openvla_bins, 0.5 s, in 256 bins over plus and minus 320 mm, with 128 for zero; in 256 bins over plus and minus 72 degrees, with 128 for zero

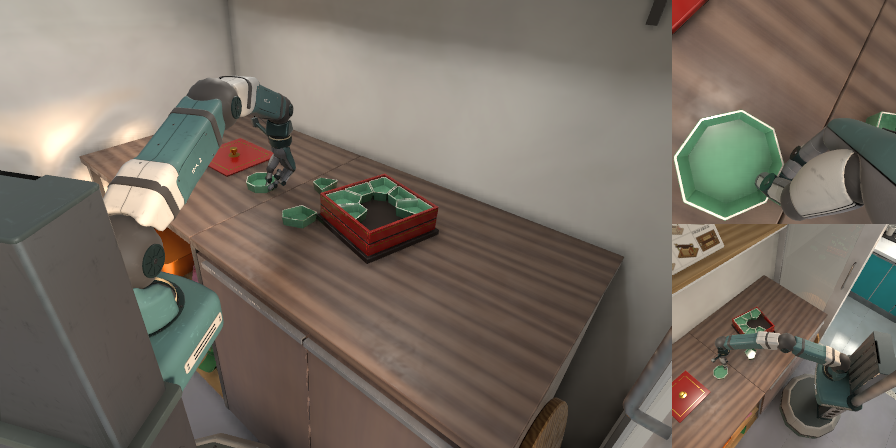R -193 -109 1269, -49 86 15, 63 24 74, 0, tips 34 50 120, 21 50 122, 5 40 64. Base. Camera 640, 1 -83 -56

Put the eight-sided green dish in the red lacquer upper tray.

128 128 128 128 128 128 0 128 128 128 128 127 127 128 128 128 128 128 128
